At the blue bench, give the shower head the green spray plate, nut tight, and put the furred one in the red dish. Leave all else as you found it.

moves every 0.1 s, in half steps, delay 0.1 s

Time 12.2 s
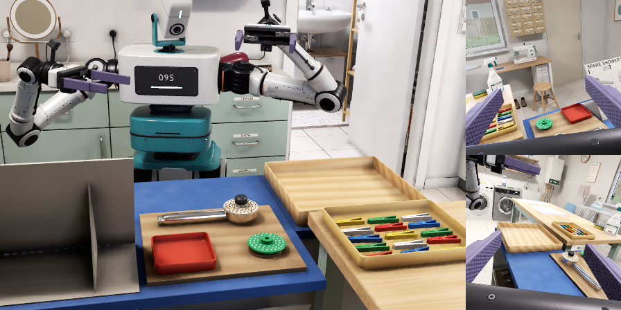C521 R423590620596507473474495404128e332644677 L520560606489507401401498511128e580609677

hold
B505500501
B517500504
B533500509
B546501512
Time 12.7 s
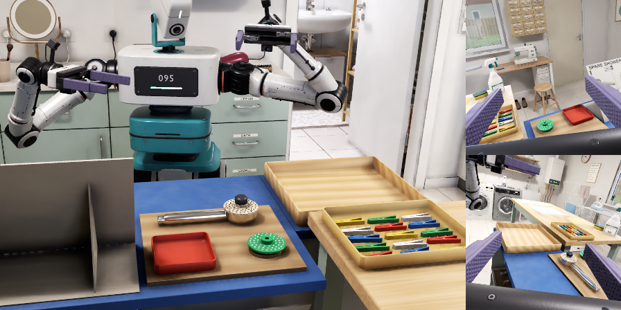C521 R424590615596507474474494404128e332644673 L521559603490507401400498510128e580609674

B552501513
B550500513
B543500511
B530500508
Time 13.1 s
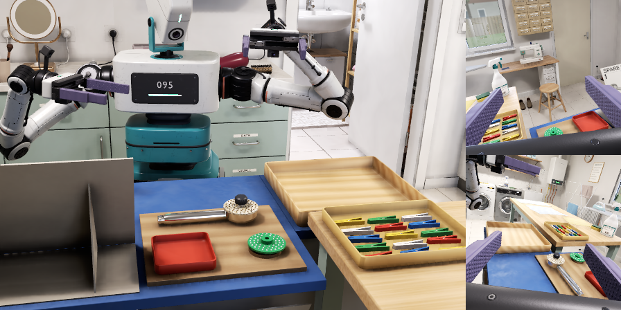C521 R428590592597507478478495403128e334644647 L526560583494507400400498506128e581609658

B514500504
hold
hold
hold
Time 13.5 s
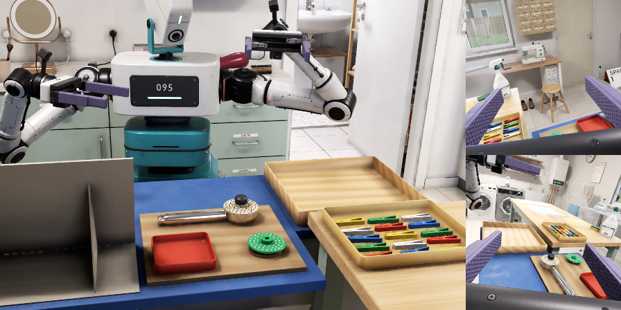C521 R429590586598507479480495402128e335644637 L527560578495507400400498505128e582609652

hold
hold
R505508494500498504460 L497512494507500499460
R512516486500496509460 L493528487516500499460
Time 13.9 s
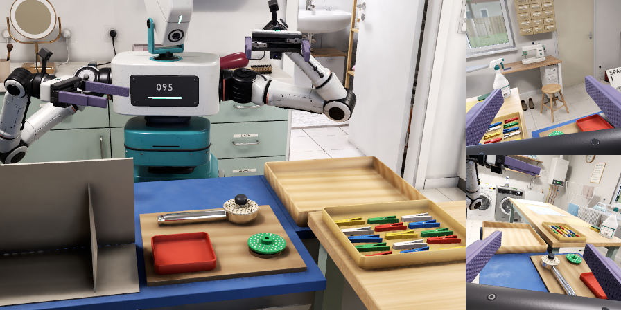C521 R429590586598507479480495402128e335644638 L527560578495508400400499505128e582609652

R518524478500496513460 L488544480525500499460
R525532473501494516500 L485556477530500499500
R529540465502492521460 L484562474534500500460
R531542462501492523460 L484564474537500499460e480482460
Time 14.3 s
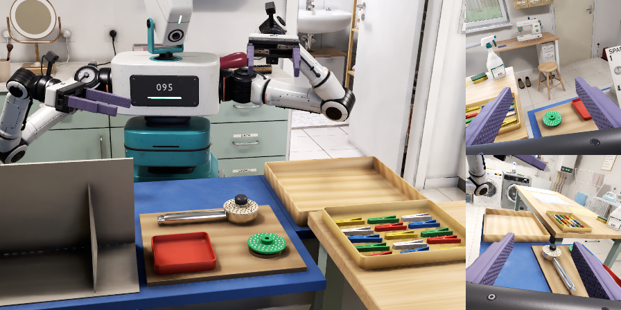C521 R434596581597518484485493401079e337641632 L524570574495527404400498504087e579607646

R534544461501492523477 L483564476538500497464e487470473
R534544461501492525500e516484474 L483564476537500499500e490466484
R532544460501492525500e535472453 L483564476537500499500e491468482
R532544460502490526500 L483564476537500499500e483478476
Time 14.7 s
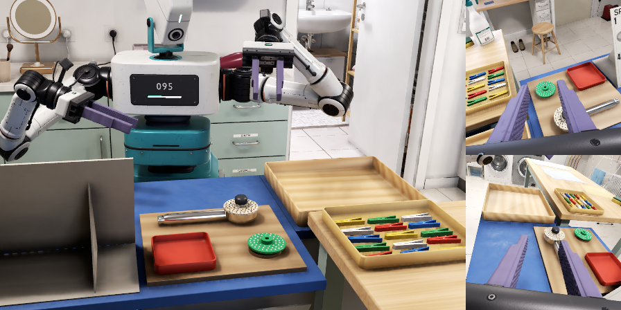C521 R441606572593536490493492401048e343635622 L521584568496553415400498504043e576602639

R532544460501490525500 L483562476537500499500e482476475
R529542461499492524500 L482560477537500499500e482472477
R529544461501492525500 L483560480534500500500e480472478
R532544460501492525500 L484562478534500500500e480476478
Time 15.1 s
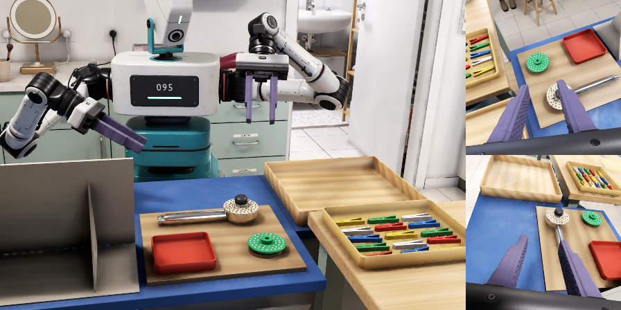C521 R448616563585553498502492400048e354628612 L517598563497575434400499503043e572596634

R532544460501492525500 L484560478537500499500e471478469
R529542461501492525500 L483558480537500499500e467478467
R529542461501492523500 L483558480535500498500e464482466
R529542461500492522500 L483558480535500498500e463484467
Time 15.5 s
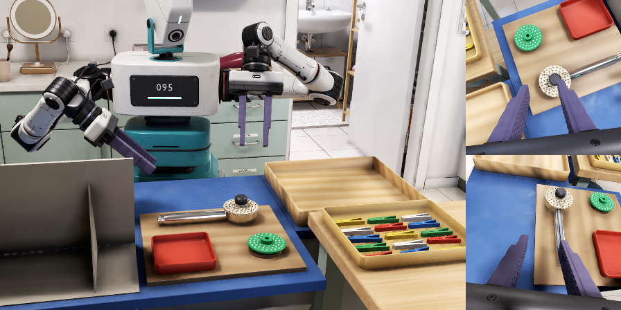C521 R455625555573568505511495401048e366620604 L513612558498590457400499502043e566591628

R530544459499492524500 L483558480537500499500e456484464
R528542458499494524500 L483556480534500500500e451484464
R526536464500494522500 L484554483534500500500e447488464
R520530470500494518500 L486548484532498499500e445488467
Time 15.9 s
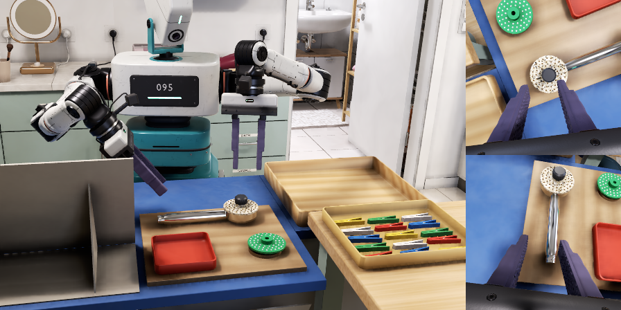C521 R461635546560580509518498402048e382611599 L510625554499599484400500502043e556587619

R514522478500496513500 L489536486523498499500e450492470
R510516485500498509500 L492524489514500498500
L496512495
hold
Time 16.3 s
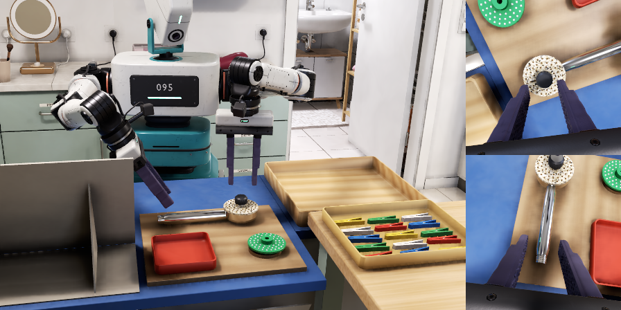C521 R464639542552585512522500402048e396603598 L507632551500600500400500502043e545586613

hold
hold
hold
R507512499500502500497 L499512497
R512524499 L499524497
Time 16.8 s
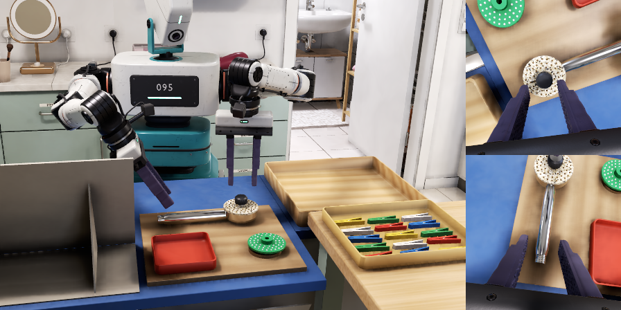C521 R464639542552585511521500402048e396603598 L507632551500600500400500502043e545586613

R512532502 L499530497502500501500
R511534501 L497524496502506501500
R509534500 L497514496500532500500
R506530501 L500504500500562500500
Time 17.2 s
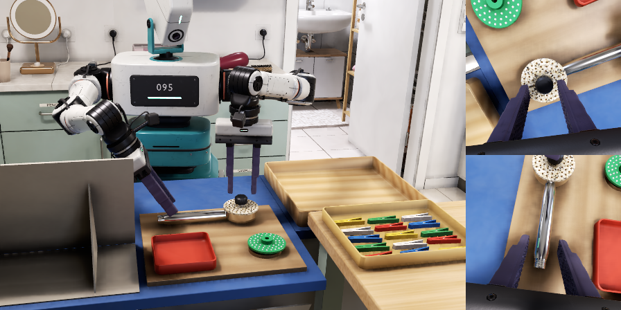C521 R467645542552585511521500402045e397606598 L507637550500600501400500503043e545588612

R504528502 L502500501500588500500
R503522499499500502460 L500500500500602500500
R503512499500500500460 L500500500500608500500
R502504501500500500475 L500500500499608502500
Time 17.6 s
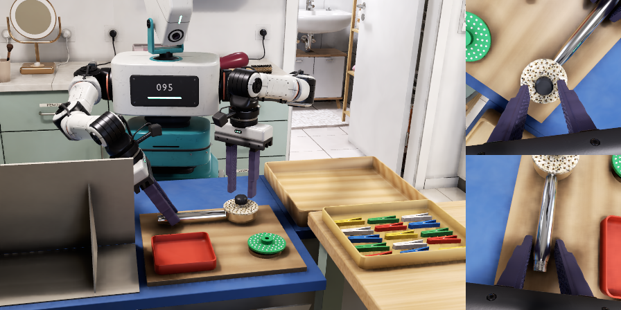C521 R468651542552585511521500402025e397609599 L507638550500600500420500560043e545589612

L500500500499608502500
L500500500500610500500
L500500500501610498500
L498500499500608500500
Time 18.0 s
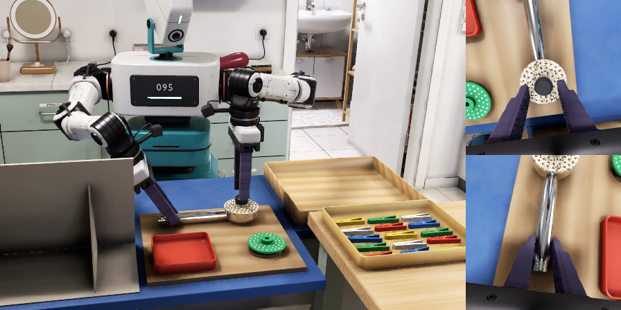C521 R468651542552585511521500402025e397609599 L507638550500600500491500600043e546590612

L500500500500608500500
L501500498500608500500
L501500498500608500500
L500500500500610500500
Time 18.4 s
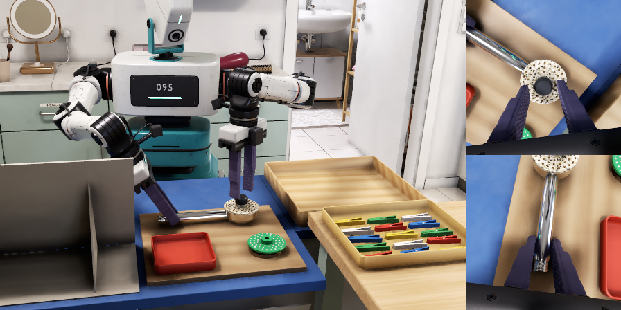C521 R468651542552585511521500402025e397609599 L507638550500600500567500575043e545590612

L500500500500610500500
L500502500500606500500
L500502500501594498500
L500500500501578498500
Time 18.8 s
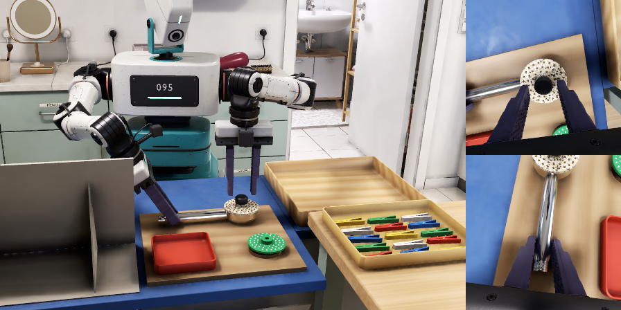C521 R468651542552585511521500402025e397609599 L507638550500600500600500502043e545591612

L500500500500546500500
L500500500
hold
hold
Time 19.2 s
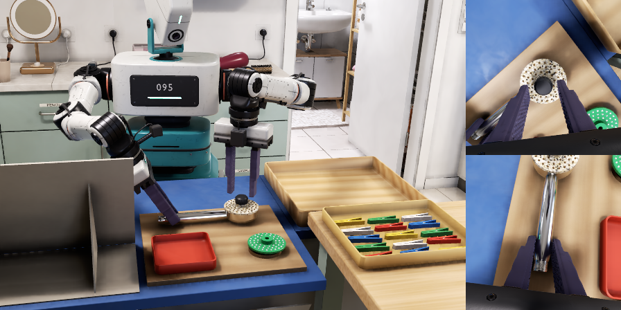C521 R468651542552585511521500402025e397610599 L507638550500600500594500465043e545591612

L500510500
L502522501
L502524501
L503520499
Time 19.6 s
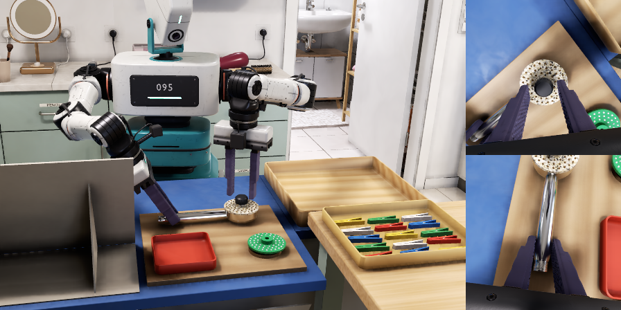C521 R468651542552585511521500402025e397610599 L507640550500600500594500465043e546592612

L503512499
hold
L500500500
L500500500500500500460
L500502500500500500460
L500502500500500500460
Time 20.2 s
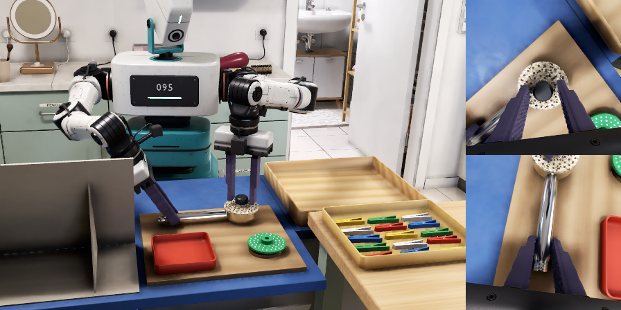C521 R468651542552585511521500402025e397609599 L507643551500600500594500466043e547593612

hold
hold
hold
hold
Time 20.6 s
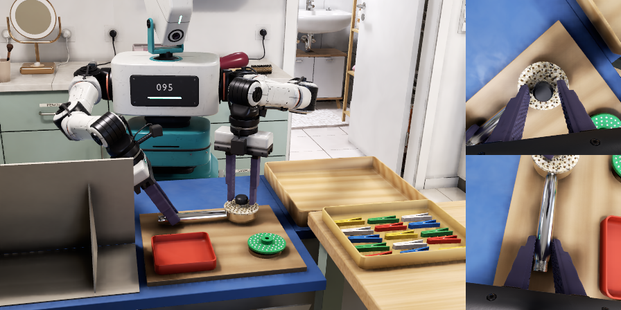C521 R468651542552585511521500402025e397610599 L507643551500600500594500466038e547594612

L501500498500500500471
hold
hold
R499504502500500500500
hold
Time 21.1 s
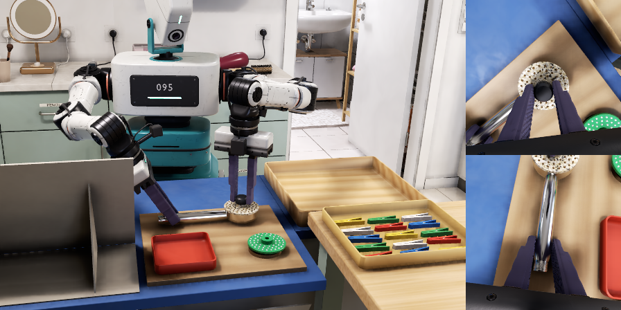C521 R468651542552585511520500402025e397609599 L507643550500600500594500465029e547594612

hold
L500500500500466500500
L500500500500430500500
L500500500500408500500
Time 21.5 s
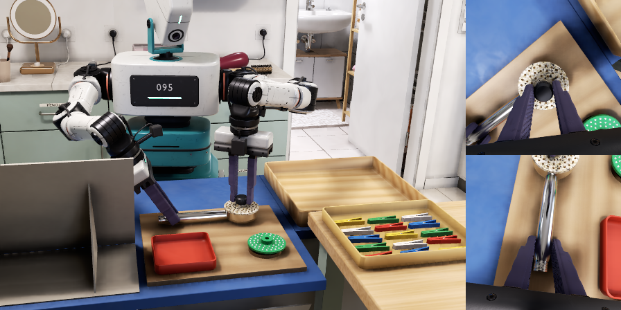C521 R468651542552585510520500402025e396610599 L507643550500600500597500475029e547594612

L501500498500400500500
L501500498500396500500e498492499
L502500501500394500500
L502500501500394500500
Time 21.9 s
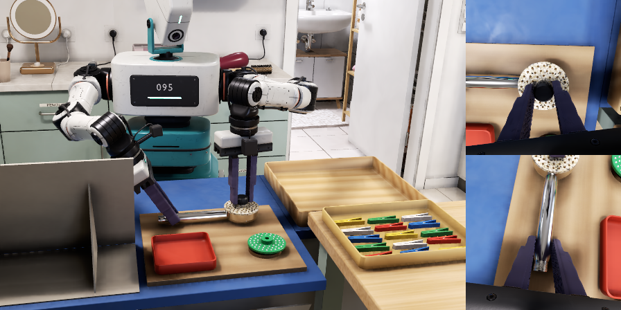C521 R468651542552585510520500402025e396610599 L507643550500600500589500546029e547593612

L502500501500394500500
L503500499502394501500
L502500501502394501500
L502500501501394498500
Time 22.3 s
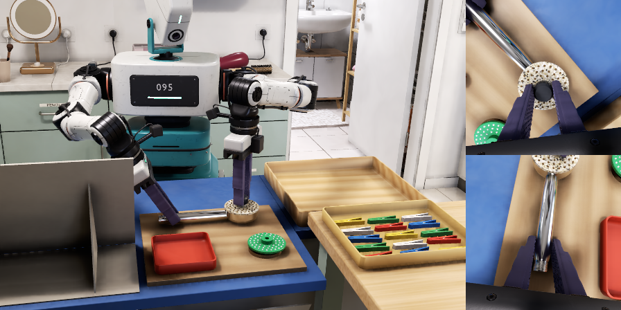C521 R468651542552585510520500402025e396610599 L507643550500600500528500596029e547593612

L502500501501394498500
R498504499 L502500501501394498500
L502500501500396500500
L502500501500396500500
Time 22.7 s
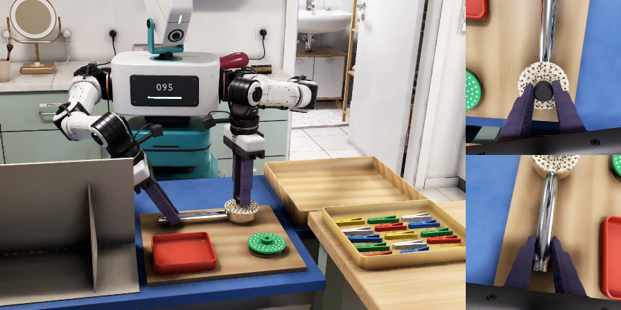C521 R468651542552585511520500402025e397610599 L507643550500600500450500587029e547593612

L502500501502394501500
L500500500502394501500e496490498
L500498500502394501500
L500498500500394500500
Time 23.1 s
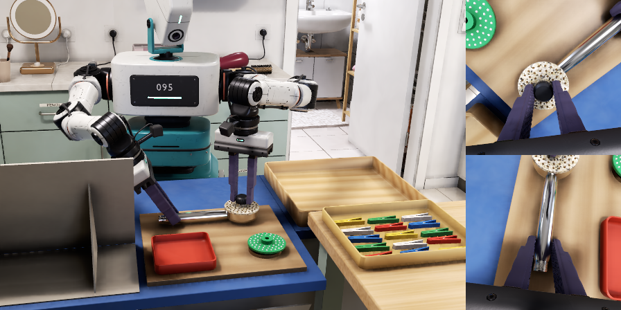C521 R468651542552585511521500402025e397609599 L507643550500600500403500525029e547592612

L500498500500394500500
L500500500500396500500
L500500500502396501500
L499498502502394501500
